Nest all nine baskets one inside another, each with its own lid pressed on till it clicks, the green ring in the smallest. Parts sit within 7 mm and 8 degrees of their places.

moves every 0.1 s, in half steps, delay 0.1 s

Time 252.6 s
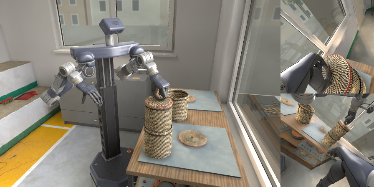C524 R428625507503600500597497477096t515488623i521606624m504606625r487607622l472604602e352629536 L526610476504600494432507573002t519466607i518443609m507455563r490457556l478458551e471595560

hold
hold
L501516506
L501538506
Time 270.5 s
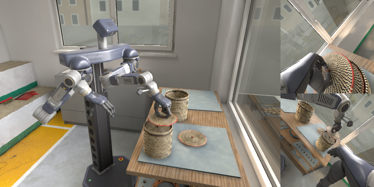C524 R449625472503600500600497503096t515488623i521606624m504606625r487607622l472604602e369629480 L531635477506600496417507555002t518466606i519443609m506455562r490457556l478458551e448603542

hold
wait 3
L502498506
hold
L501498504501500502500
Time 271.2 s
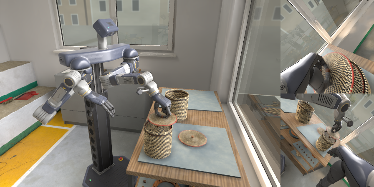C524 R449626472503600500600497503096t515488623i521606624m504606625r487607622l472604602e369629480 L531635477506600496417507555002t518466606i519443609m506455562r490457556l478458551e448603542

hold
hold
L484514503
L468530499
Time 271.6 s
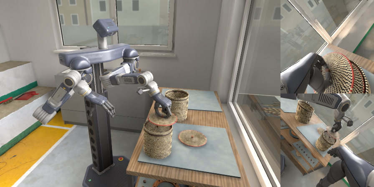C524 R449626472503600500600497503096t515488623i521606624m504606625r487607622l472604602e369629480 L531636477505600497417506555002t518466606i519443609m506455562r490457556l478458551e447603543

L470532499
L481524500
L490520503
L497520503
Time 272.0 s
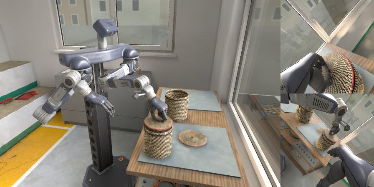C524 R449625472503600500600496503096t515488623i521606624m504606625r487607622l472604602e369629480 L525642477505600497417506555002t518466606i519443609m506455562r490457556l478458551e444608545

L499518503
L499518503
L499518504
L499524504t500495498i501507497e501508502
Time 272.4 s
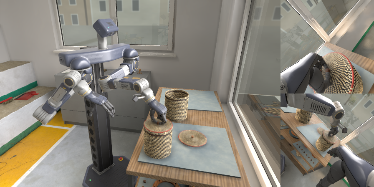C524 R449625472503600500600497503096t515488623i521606624m504606625r487607622l472604602e369629480 L525645477506600496417507555002t518466606i519442608m506455562r490457556l478458551e444610546

Li501508497e501508502
Lt500494498i501510496
Lt501493497i502511495
Lt501491497i502512495
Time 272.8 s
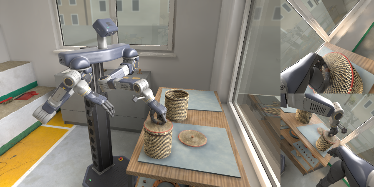C524 R449625472504600500600496503096t515488623i521606624m504606625r487607622l472604602e369629480 L525646477506600496417507555002t518466605i518442607m506455562r490457556l478458551e444609545

Lt501489495i503514493
L501514504503498501500t501487494i503516492
L501506504i503516491
L502486506502494499500
L500464508502492499500t501486493i503516491e499480496
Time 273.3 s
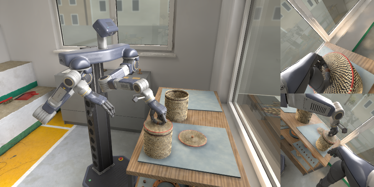C524 R449626471503600500600497503096t515488623i521606624m504606625r487607622l472604602e369629480 L525645477505600497415506553002t518466606i519443608m506455562r490457556l478458551e445609545

L505436515499488498500e496466495
L508414525497486499500t502485491
L511406541498484501500
L518408551500482500500
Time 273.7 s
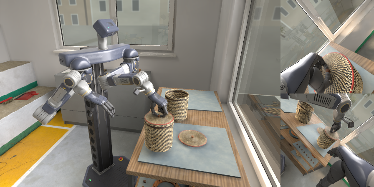C524 R449625471503600500600497503096t515488623i521606624m504606625r487607622l472604602e369629480 L527630481506600497411506544002t518466607i518444609m506455562r490457556l478458551e444602544

L526418563500480500500e503462495
L531426574500480500500e499466498
L532434584500480500500e501468497
L534438590500480500500e507470496
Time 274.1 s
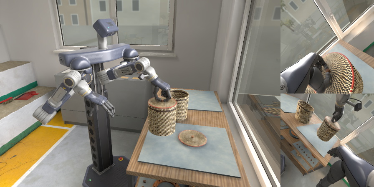C524 R449626471503600500600497503096t515488623i521606624m504606625r487607622l472604602e369629480 L534615496506600498405507530002t518466607i518444609m506455562r490457556l478458551e444595544

L534440590500480500500e509468495
L536440589500480500500
L537442591500482500500e529488485
L537444591502482499500e536490482
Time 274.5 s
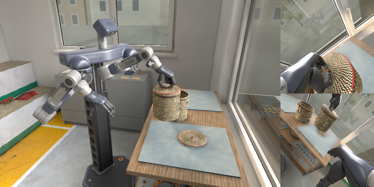C524 R449625472503600500600497503096t515488623i521606624m504606625r487607622l472604602e369629480 L541603516506600499401507516002t518466607i518444609m506455562r490457556l478458551e447590542

L537448593502480499500e544492480
L538452595500480500500e552496478
L538462597500480500500e551484482
L538472597500480500500e557490482
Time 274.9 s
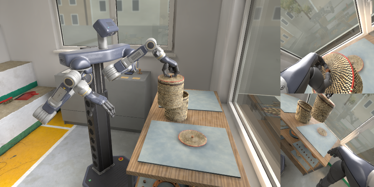C524 R449626472503600500600497503096t515488623i521606624m504606625r487607622l472604602e369629480 L550594536507600500400507501002t518466607i518444609m506455562r490457556l478458551e457588538

L539480599500480500500e566498482
L540488603500482500500e562494485
L540494603500482500500e558482490
L540496601500480500500e555476494
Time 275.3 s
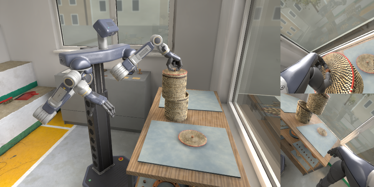C524 R449626471503600500600497503096t515488623i521606624m504606625r487607622l472604602e369629480 L559592558506600501401506486002t518466607i518444609m506455562r490457556l478458551e470586535

L535500594500482500500e558478497
L532500582500484500500e552480499
L525500568500488500500
L520498552502490499500
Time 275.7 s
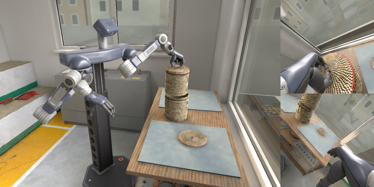C524 R449625472503600500600497503096t515488623i521606624m504606625r487607622l472604602e369629481 L566593575506600502403506475002t518466607i518444609m506455562r490457556l478458551e481581535

L513496534
L507496521500496500500t502484490
hold
hold
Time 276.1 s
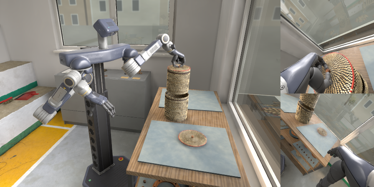C524 R449626472503600500600497503096t515488623i521606624m504606625r487607622l472604602e369629481 L568593580505600502404506471002t518466607i518444609m506455562r490457556l478458551e485580535

hold
hold
hold
hold
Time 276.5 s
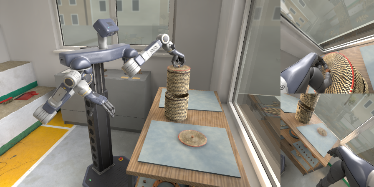C524 R449626472503600500600497503096t515488623i521606624m504606625r487607622l472604602e369629481 L568593580506600502404506471002t518466607i518444609m506455562r490457556l478458551e485580535

hold
hold
hold
hold
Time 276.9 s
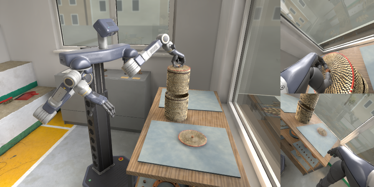C524 R449625472503600500600497503096t515488623i521606624m504606625r487607622l472604602e369629481 L568593580506600502404506471002t518466607i518444609m506455562r490457556l478458551e485580535

hold
L497506505
L495518506
L497522505497500499500
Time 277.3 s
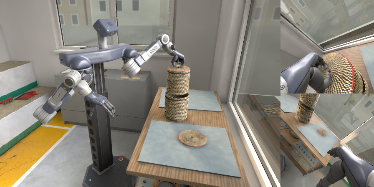C524 R449626472503600500600497503096t515488623i521606624m504606625r487607622l472604602e369629481 L568595580506600502404506471002t518466607i518444609m506455562r490457556l478458551e485582535

L499520503
L499520504e491510497
L499516504
L497508503
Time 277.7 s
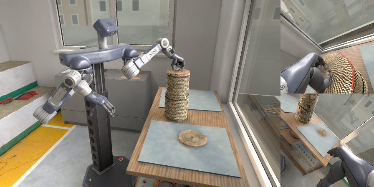C524 R449625472503600500600497503096t515488623i521606624m504606625r487607622l472604602e369629481 L568601580506600501404506471002t518466607i518444609m506455562r490457556l478458551e483584534

hold
hold
hold
L499518504
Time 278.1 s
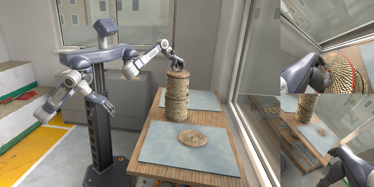C524 R449626472503600500600497503096t515488623i521606624m504606625r487607622l472604602e369629481 L568601580506600502404506471002t518466607i518444609m506455562r490457556l478458551e483585534

L499546504
L499566503e487538498
L501574502e484542496
L499580503500500500500e484548501
